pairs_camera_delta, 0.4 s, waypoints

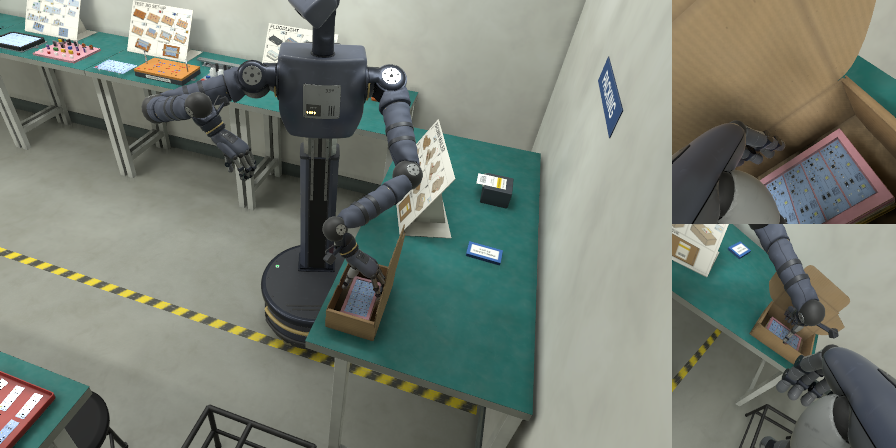R -289 -160 1427, -5 76 64, 93 27 -25, 46, tips 15 16 124, 21 77 126, 4 77 125, -13 77 121, -27 79 109. L 81 203 1453, -6 80 59, -95 -23 22, 96, tips 15 9 124, 21 -103 125, 4 -103 125, -13 -103 122, -28 -102 103. Base. Camera 1956, 5 -76 -65

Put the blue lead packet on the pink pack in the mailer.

R: position x=+0 y=+0 z=+0 grip=-1 thumb thumb_x=+0 thumb_y=+0 thumb_z=+0 middle middle_x=+0 middle_y=+0 middle_z=+0 ring ring_x=+0 ring_y=+0 ring_z=+0 little little_x=+0 little_y=+0 little_z=+0 | L: position x=-15 y=-116 z=-78 rotation rx=-2.2 ry=-1.7 rz=+17.7 thumb thumb_x=+0 thumb_y=+0 thumb_z=+1 index index_x=+0 index_y=+0 index_z=+1 middle middle_x=+0 middle_y=+1 middle_z=+0 ring ring_x=+0 ring_y=+1 ring_z=+0 little little_x=+0 little_y=+0 little_z=+0 | base forward=+0 left=+0 turn_left=+0.0
